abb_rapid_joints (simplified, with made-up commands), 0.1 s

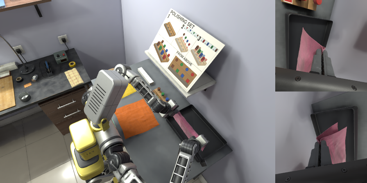R joints 132 78 -110 114 -97 68 -53, 492 -348 976, 71 6 -71, -71 0 -71, 2. L joints 132 -6 -109 85 -90 68 1, 490 -114 977, 69 -5 -72, 72 0 70, 2. Torso joints 238. Base. Camera 11 -500 1881, 30 55 -78, 88 -48 -1
T_ROB_R: MoveAbsJ [132.0,78.3,-109.8,114.2,-97.4,67.6,-53.3], v10, fine, tool0;
T_ROB_R: g_MoveTo 2.4;
T_ROB_L: MoveAbsJ [132.1,-6.4,-108.7,84.6,-90.3,68.4,1.1], v10, fine, tool0;
T_ROB_L: g_MoveTo 2.4;
Set_torso [237.7];
Set_base [0.0,0.0,0.0];

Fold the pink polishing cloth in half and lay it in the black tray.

T_ROB_R: MoveAbsJ [127.6,75.1,-110.4,110.9,-102.6,59.3,-51.1], v300, fine, tool0;
T_ROB_R: g_MoveTo 3.8;
T_ROB_L: MoveAbsJ [130.2,-7.1,-112.6,82.2,-96.6,64.7,2.1], v300, fine, tool0;
T_ROB_L: g_MoveTo 3.1;
Set_base [-0.3,0.0,0.0];
